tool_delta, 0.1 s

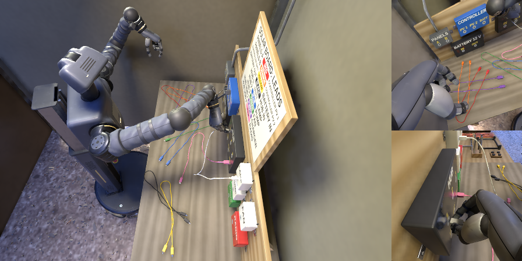R 211 924 640, 61 78 -13, -22 0 -98, 0, tips 13 40 122, 16 61 125, 7 46 63, -10 43 56, -22 42 51. L -194 752 1017, 1 97 -26, -100 0 -5, 24, tips 15 -20 125, 16 -74 126, 6 -44 74, -10 -41 66, -21 -39 60. Base. Camera 1116, 4 83 56, 100 -5 0

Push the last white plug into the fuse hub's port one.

R508496509500500501500t506525487i506467483m500500500r500500500l500500500 L500500500500500500501t500501500i500500500m500500500r500500500l500500500 B500500500
